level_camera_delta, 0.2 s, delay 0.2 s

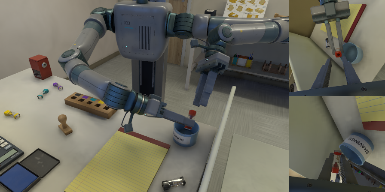R 152 433 501, 91 42 0, -27 59 76, 21. L 195 380 546, -32 71 -63, -24 58 78, 34. Base. Camera 531, 0 54 84, 100 -1 0

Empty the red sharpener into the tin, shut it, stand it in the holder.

R511502495502504498479 L497505494499500500500 B500500500
